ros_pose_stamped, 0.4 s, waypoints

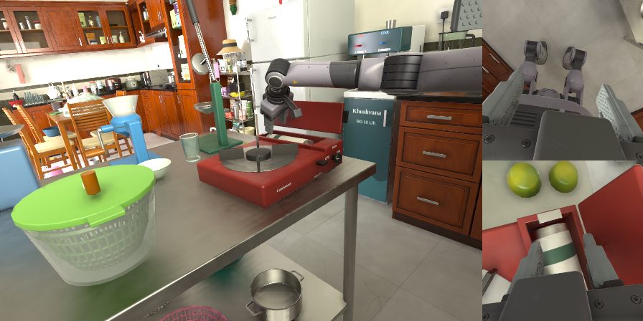R 505 -725 120, 10 -59 -80, -71 -61 37, 51. L 342 -17 350, 0 0 -100, 0 -100 0, 94. Camera 483 171 338, 16 -92 -35, -99 -12 -11
right_pose: {position: {x: 0.5053, y: -0.7250, z: 0.1197}, orientation: {x: 0.881, y: -0.350, z: 0.164, w: 0.272}}
right_gripper: {position: 0.0514}
left_pose: {position: {x: 0.3416, y: -0.0167, z: 0.3498}, orientation: {x: 1.000, y: 0.001, z: 0.000, w: 0.001}}
left_gripper: {position: 0.0940}

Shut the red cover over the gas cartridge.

right_pose: {position: {x: 0.4728, y: -0.6976, z: 0.1810}, orientation: {x: 0.910, y: -0.317, z: 0.143, w: 0.225}}
right_gripper: {position: 0.0293}
left_pose: {position: {x: 0.3413, y: -0.0165, z: 0.3501}, orientation: {x: 1.000, y: 0.001, z: 0.000, w: 0.001}}
